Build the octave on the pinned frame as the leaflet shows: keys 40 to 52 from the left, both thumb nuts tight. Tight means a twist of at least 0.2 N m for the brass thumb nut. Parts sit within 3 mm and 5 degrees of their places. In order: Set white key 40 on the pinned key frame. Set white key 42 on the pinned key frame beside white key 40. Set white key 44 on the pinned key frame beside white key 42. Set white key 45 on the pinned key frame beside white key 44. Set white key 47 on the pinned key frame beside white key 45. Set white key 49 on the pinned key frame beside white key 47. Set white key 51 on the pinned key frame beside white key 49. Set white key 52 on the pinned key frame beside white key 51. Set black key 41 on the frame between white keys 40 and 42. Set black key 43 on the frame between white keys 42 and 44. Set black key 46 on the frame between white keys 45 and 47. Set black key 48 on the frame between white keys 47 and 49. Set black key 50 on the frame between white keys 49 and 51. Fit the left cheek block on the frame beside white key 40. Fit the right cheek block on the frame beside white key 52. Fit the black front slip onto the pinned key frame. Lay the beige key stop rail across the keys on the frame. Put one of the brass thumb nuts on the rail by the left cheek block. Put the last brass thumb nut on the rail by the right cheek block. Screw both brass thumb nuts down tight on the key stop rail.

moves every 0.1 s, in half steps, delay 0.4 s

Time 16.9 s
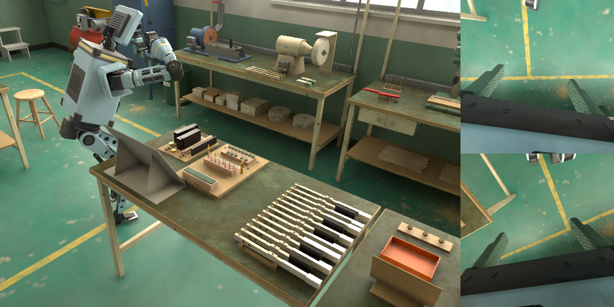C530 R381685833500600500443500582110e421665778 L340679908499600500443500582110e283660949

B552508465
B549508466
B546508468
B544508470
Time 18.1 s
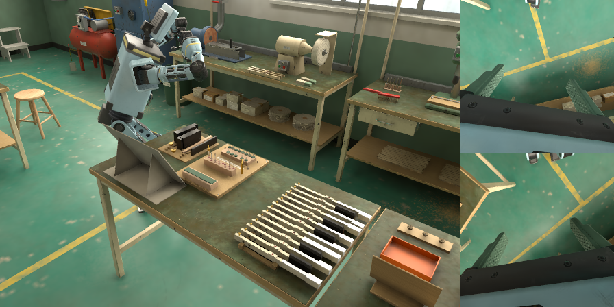C530 R433685844500600500469500595110e456665780 L416679928499600500469500595110e375660984

B514502491
B510502493
B506502496
hold
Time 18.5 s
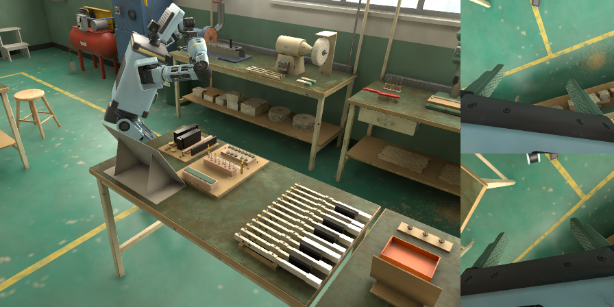C530 R441685845500600500473500596110e462665779 L428679929499600500474500597110e392660988

B502500498
B505501495
B510502492
B514504489
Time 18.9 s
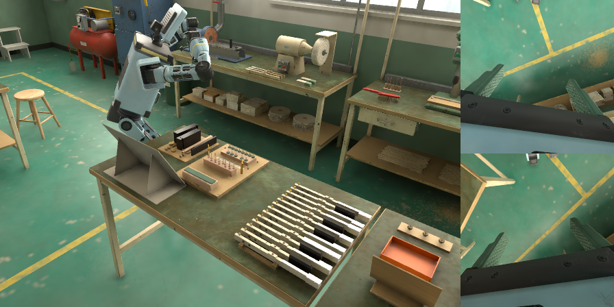C530 R445685845500600500475500597110e465665779 L433679930499600500476500597110e399660989

B518505485
B522506481
B526507477
B530507474
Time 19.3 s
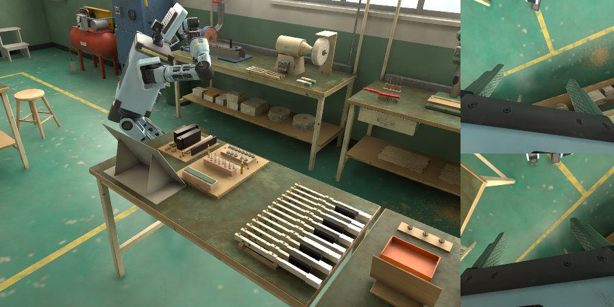C530 R447685844500600500477500597110e465665779 L436679929499600500477500597110e403660989

B534508471
B537509468
B541510464
B545511461
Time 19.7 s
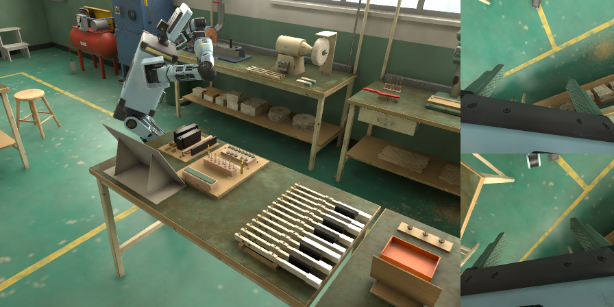C530 R455685844500600500483500598110e469665777 L450679929499600500483500599110e418660991

B548512459
B551512456
B554512454
B557513451
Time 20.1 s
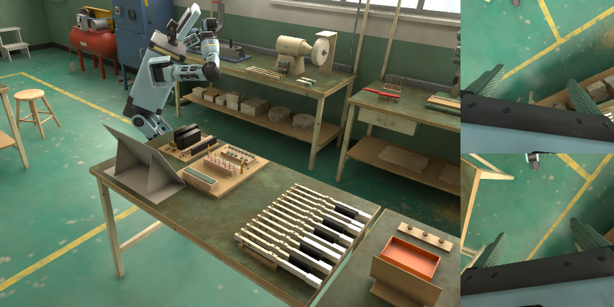C530 R468685841500600500493500600110e476665774 L472679927499600500493500600110e445660991

B559513448
B562514446
B565514445
B567515443
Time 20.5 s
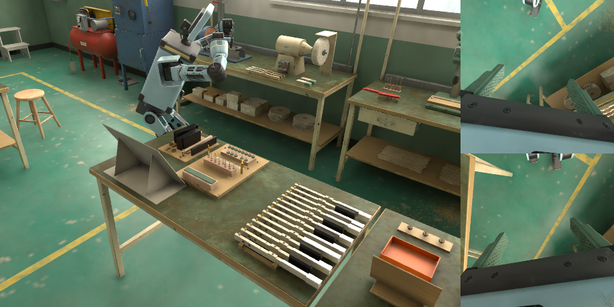C530 R486685836500600500506500600110e484665769 L501679921499600500507500600110e482660988

B568515441
B570515440
B571515439
B572516438
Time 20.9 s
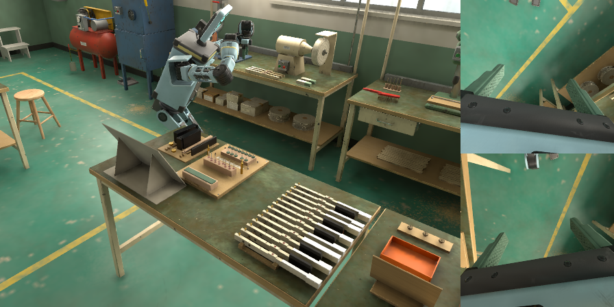C530 R506685827500600500522500597110e493665760 L535679908499600500523500597110e526660978

B573516437
B574516436
B575516435
B575516436
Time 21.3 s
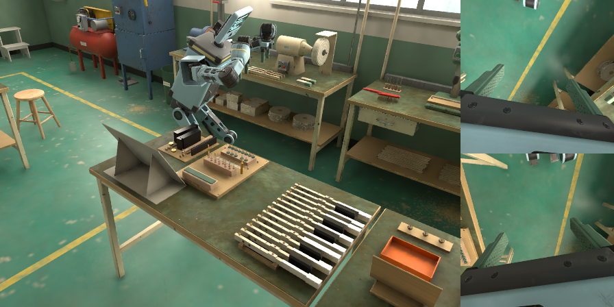C530 R524685815500600500537500593110e502665750 L565679890499600500538500592110e573660957

B575516436
B574516436
B573516436
B573516437
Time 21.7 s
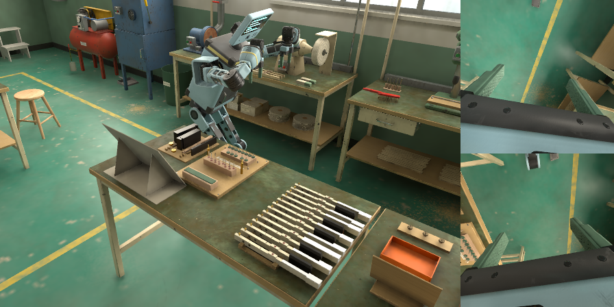C530 R545685794500600500557500583110e508665737 L601679859499600500557500582110e618660927

B572515438
B571515440
B569515441
B567515442
